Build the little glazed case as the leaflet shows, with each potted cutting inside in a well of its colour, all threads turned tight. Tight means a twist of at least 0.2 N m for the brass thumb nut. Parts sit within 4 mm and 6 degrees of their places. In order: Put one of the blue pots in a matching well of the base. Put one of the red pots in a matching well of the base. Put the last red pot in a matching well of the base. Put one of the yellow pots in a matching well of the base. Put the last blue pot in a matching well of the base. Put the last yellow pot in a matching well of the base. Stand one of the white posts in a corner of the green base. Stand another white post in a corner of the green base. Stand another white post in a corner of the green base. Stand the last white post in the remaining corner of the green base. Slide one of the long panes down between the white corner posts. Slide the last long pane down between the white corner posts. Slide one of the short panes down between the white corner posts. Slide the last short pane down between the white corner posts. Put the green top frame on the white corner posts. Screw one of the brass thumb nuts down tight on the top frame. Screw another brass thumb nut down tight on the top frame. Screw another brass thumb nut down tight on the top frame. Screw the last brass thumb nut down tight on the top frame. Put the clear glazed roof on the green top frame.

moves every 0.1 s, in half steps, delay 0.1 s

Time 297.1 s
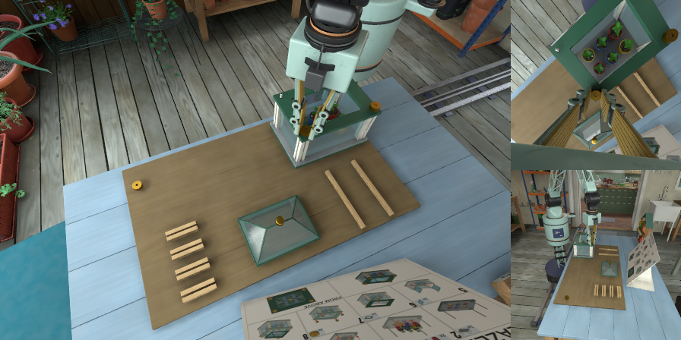C559 R528626352500600500584500445025e558450420

R500498498500584500500
R500498500500584500500
R500498500500582500500
R500498500500582500500
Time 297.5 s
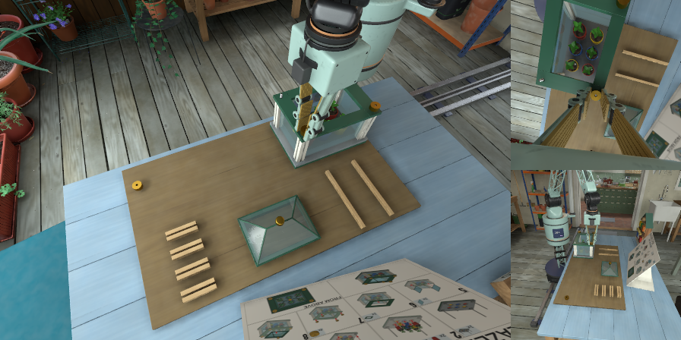C559 R528626352500600500537500407025e558450420

R500498500500584500500
R500498500500584500500
R500498500498584500500
R500498500498584500500
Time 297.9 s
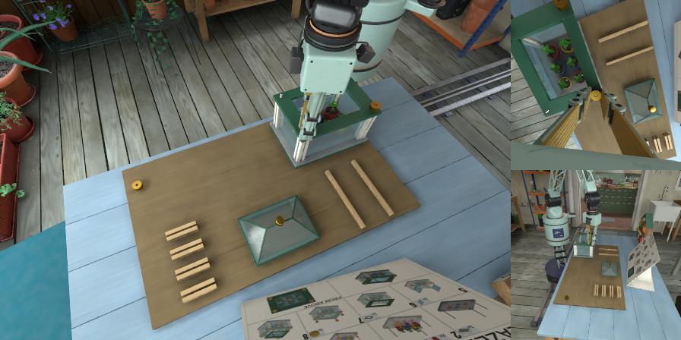C559 R528626352500600500476500403025e558450420

R500498500500582500500
R500498500500582500500
R500498500500584500500
R500498500500584500500
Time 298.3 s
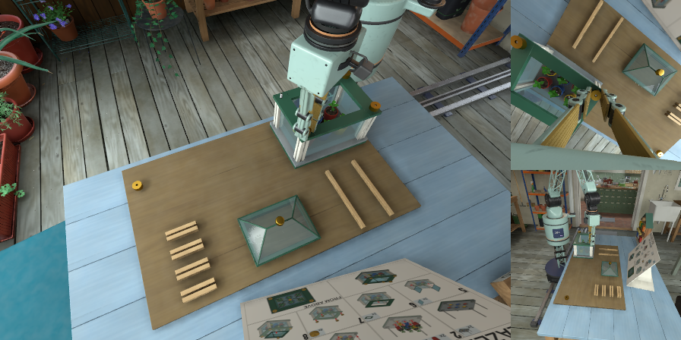C559 R528626352500600500425500434025e558450420

R500498500500584500500
R500498500500582500500
R500498500500582500500
R500498500500584500500
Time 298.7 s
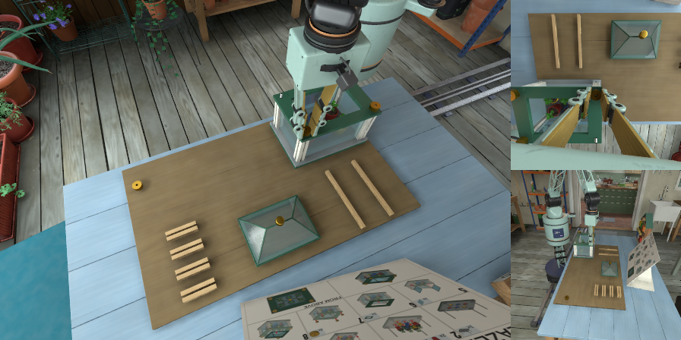C559 R528626352500600500401500489025e558450420

R500498500500564500510
R500498500500502500509
R500498500500444500500
R500498500500418500500
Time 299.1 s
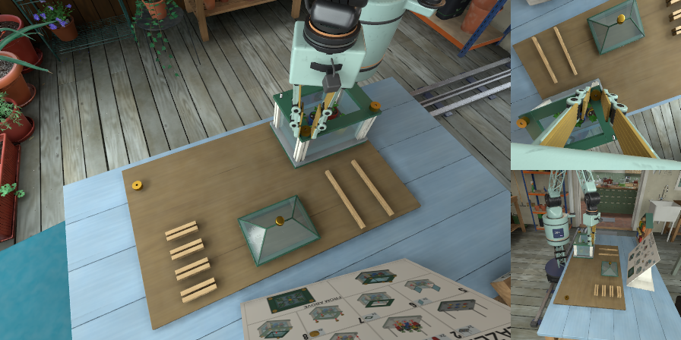C559 R528626352500600500400500497034e558450420

R500500500500416500500
R500500500500418500500
R500500500500418500500
R500500500500418500500
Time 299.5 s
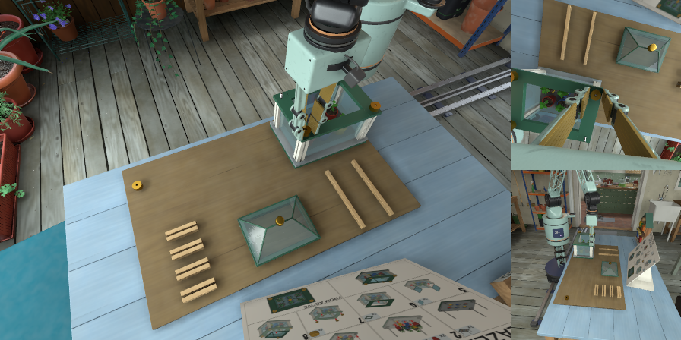C559 R528626352500600500420500440034e558450420

R500500500500416500500
R500500500500416500500
R500500500500418500500
R500500500500418500500
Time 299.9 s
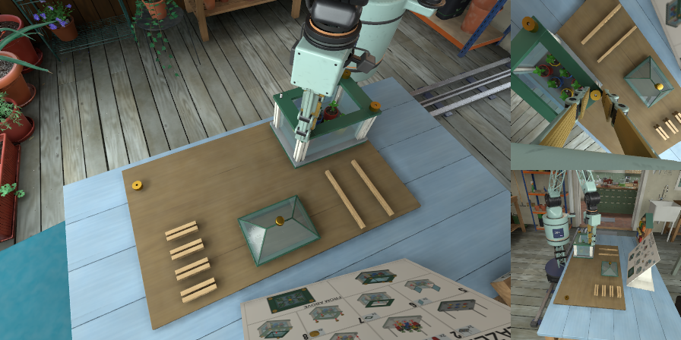C559 R528626352500600500469500405034e558450420

R500500500500418500500
R500500500500418500500
R500500500500418500500
R500500500500418500500
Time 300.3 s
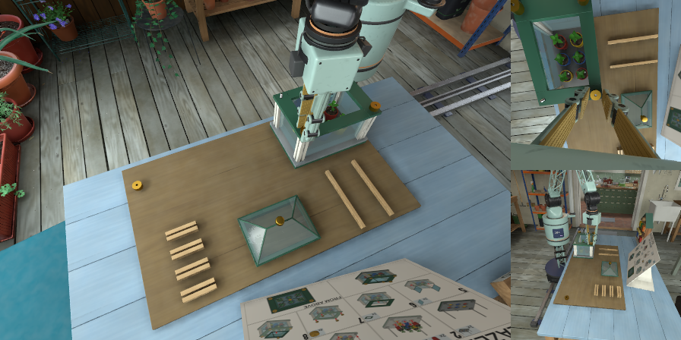C559 R528626352500600500528500404034e558450420

R500500500500418500500
R500500500500418500500
R500500500500416500500
R500500500500418500500
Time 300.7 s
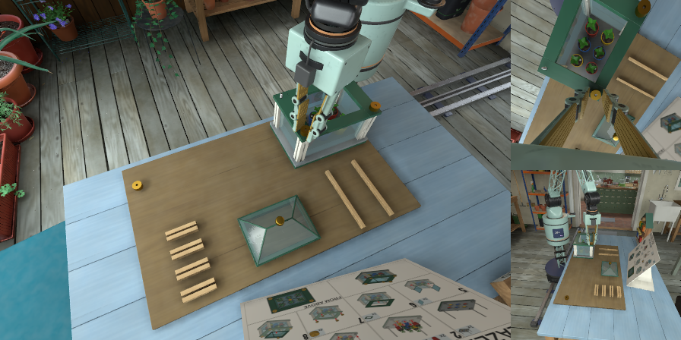C559 R528626352500600500578500438034e558450420

R500500500500418500500
R500500500500418500500
R500500500500418500500
R500500500500418500500
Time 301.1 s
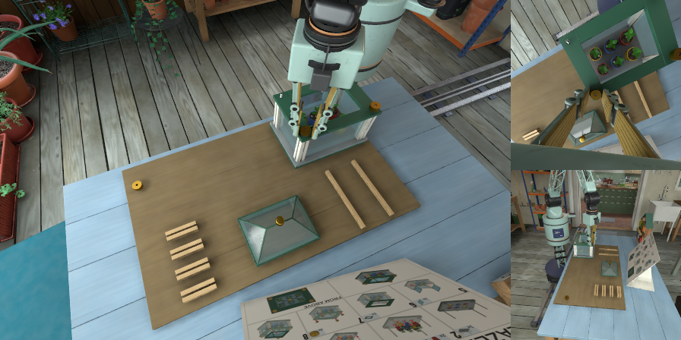C559 R528626352500600500600500493034e558450420

R500500500500418502500
R500500500500418502500
R500500500500418500500
R500500500500418500500
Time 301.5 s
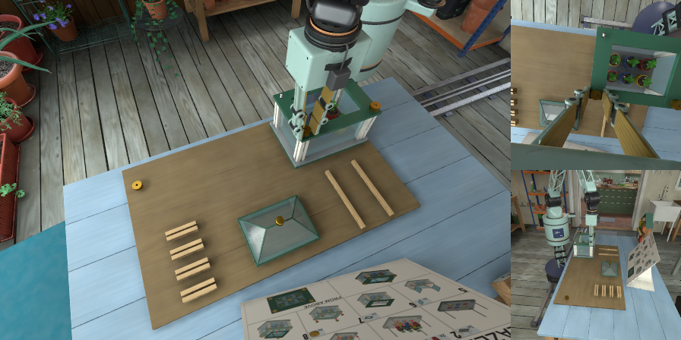C559 R528626352500600500586500552034e558450420

R500500500500418500500
R500500500500418500500
R500500500502418500500
R500500500500418500500
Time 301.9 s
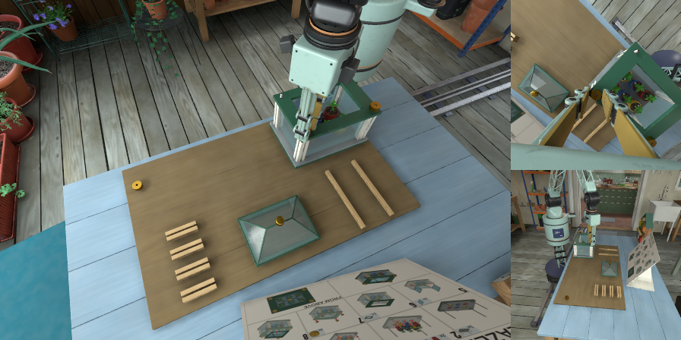C559 R528626352500600500541500591034e558450420

R500500500500416500500
R500500502500418500500
R500500500500418500500
R500500500500418500500
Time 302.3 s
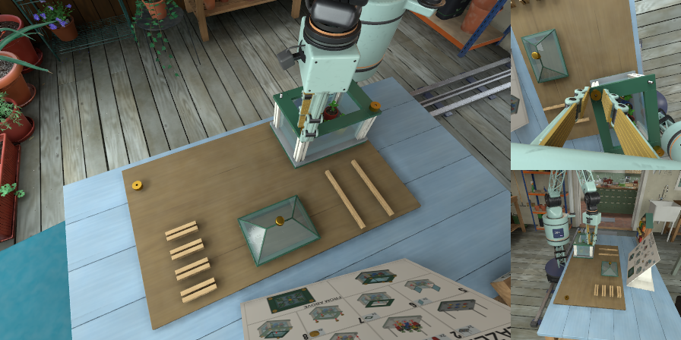C559 R528626352500600500481500598034e558450420

R500500500500418500500
R500500500500418500500
R500500500500434500500
R500500500500464500500
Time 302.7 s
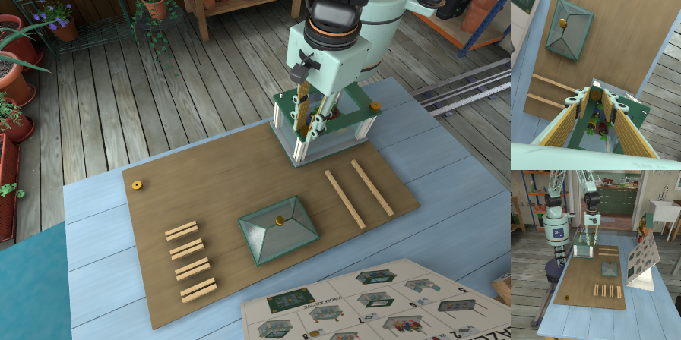C559 R528626352500600500431500573034e558450420

hold
hold
R500500500500536500480
R500500500500568500500
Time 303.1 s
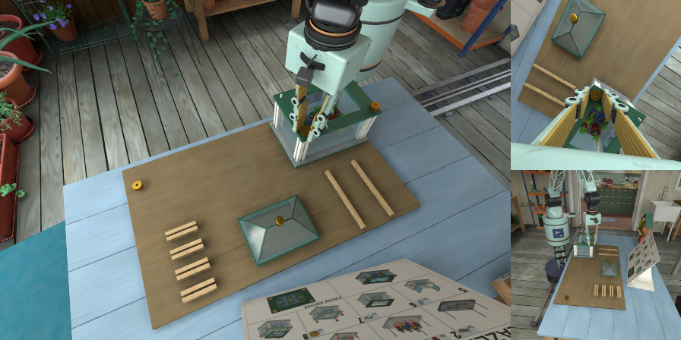C559 R528626352500600500434500575034e558450420

R500500500500584500500
R500500500500584500500
R500500500500582500500
R500500500500582500500
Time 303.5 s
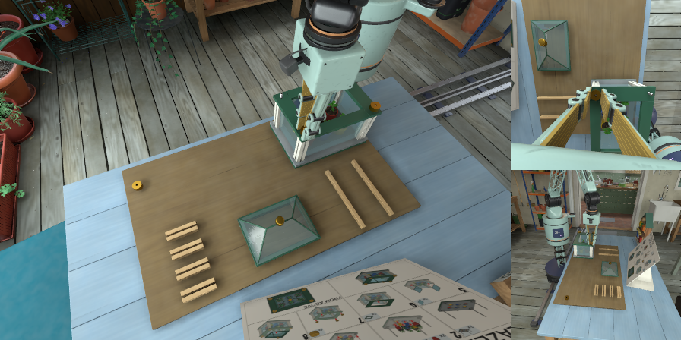C559 R528626352500600500489500599025e558450420

R500500500500582500500
R500500500500582500500
R500500500500582500500
R500500500500584500500
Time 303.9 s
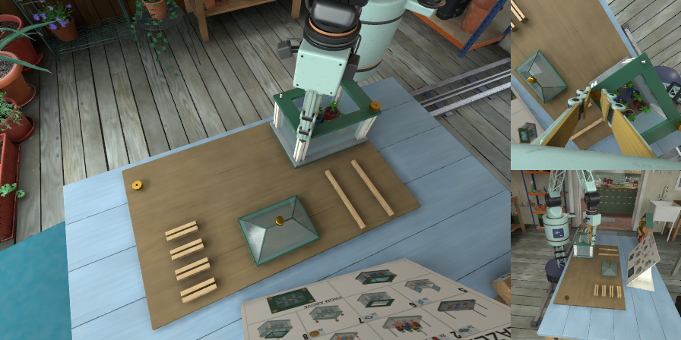C559 R528626352500600500548500588025e558450420

R500500500500584500500
R500500498500582500500
R500500498500582500500
R500500500500582500500
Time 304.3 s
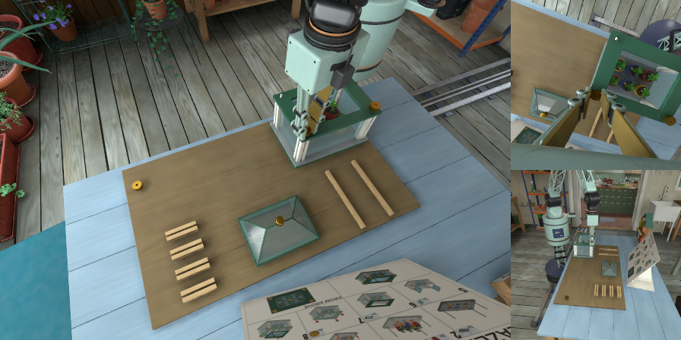C559 R528626352500600500590500544025e558450420

R500500500500584500500
R500500500500584500500
R500500498500582500500
R500500498500582500500
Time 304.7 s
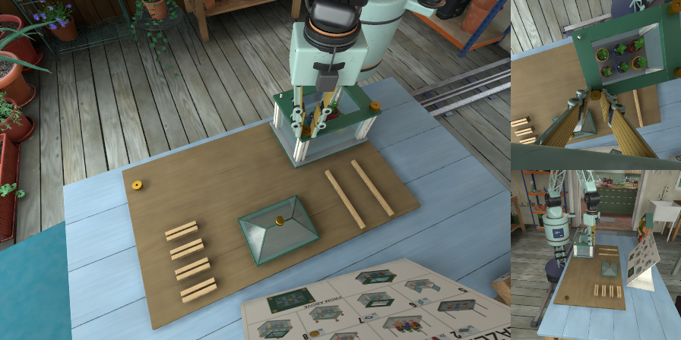C559 R528626352500600500599500484025e558450420

R500500500500582500500
R500500500500582500500
R500498500500576500500
R500498500500568500500
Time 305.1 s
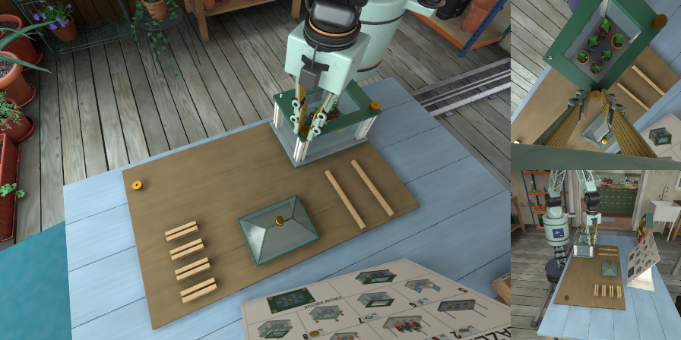C559 R528626352500600500573500432025e558450420

R500498500500566500500
R500498500500566500500
R500498500500564500500
R500498500500562500500
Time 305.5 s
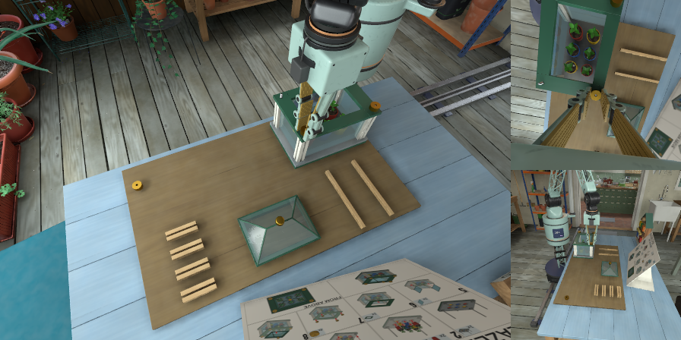C559 R528626352500600500535500406025e558450420

R500498500500550500500
R500500500500488500500
hold
hold
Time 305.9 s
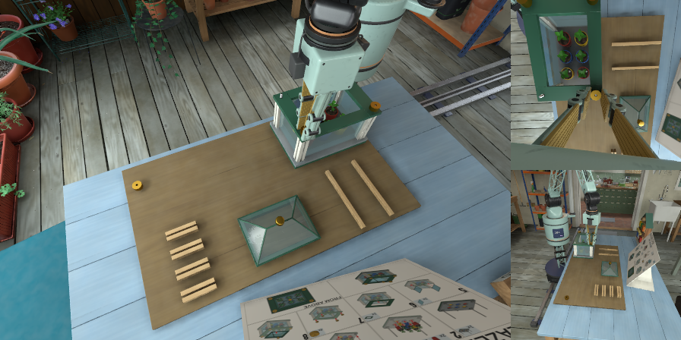C559 R528626352500600500529500404025e558450420

hold
hold
R500500500500524500500
R500500500500544500500
R500500500500536500500
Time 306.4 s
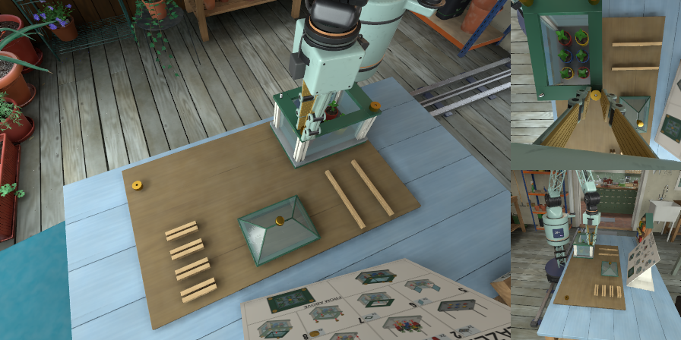C559 R528626352500600500515500401026e558450420

R500500500500516500500
hold
hold
R500500500500502500510
hold
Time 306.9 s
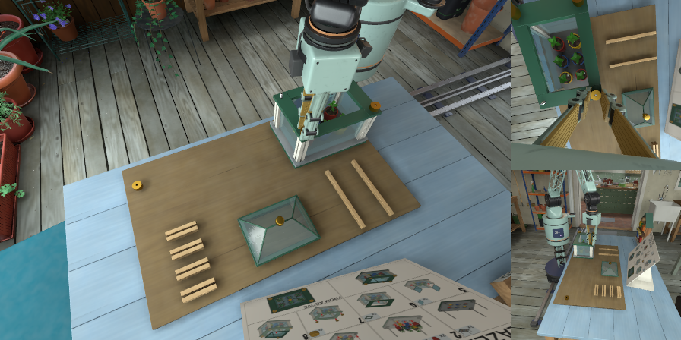C559 R528626352500600500508500400025e558450420

hold
hold
R500496500500500500500
R498478500500498500500
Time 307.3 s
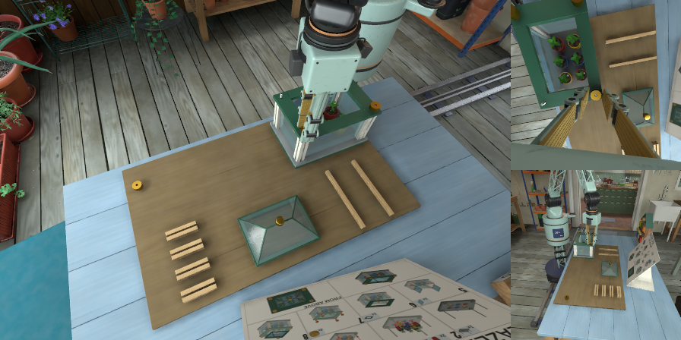C559 R528626352500600500508500400036e558450420

R490458498500496500500
R464446494500484500500
R433448489500470500500
R403460484500456500500
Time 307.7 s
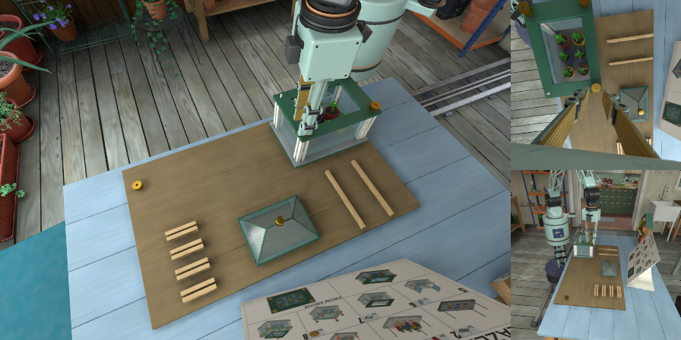C559 R521616351500600500519500402036e557447425

R384470481500446500506
R372482479502440500500
R370490479502440502500
R370496479500440502500
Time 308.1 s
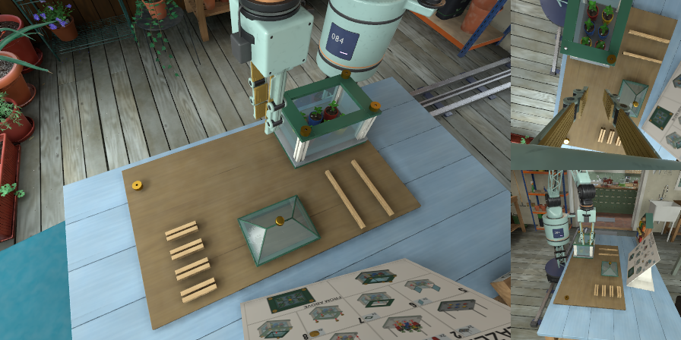C559 R496611347502600501557500418042e544453424

R370498479497440504500
R368502478497440504500
R370502479499440504500
R368504478499440504500
